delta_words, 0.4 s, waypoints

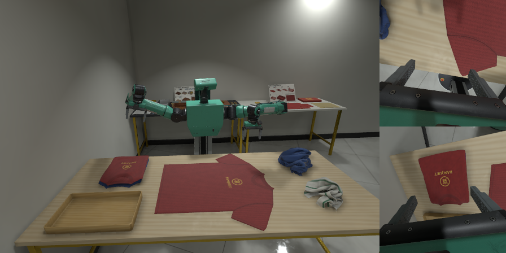R -399 433 1362, -23 97 -1, 97 23 2, 110. L 431 602 1353, 0 100 0, -100 0 -3, 110. Base. Camera 797, -1 35 94, 100 3 0

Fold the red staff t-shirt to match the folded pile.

R right 1 down 1 near 3 tipaway 0 L down 1 near 2 tipaway 0 B561499497
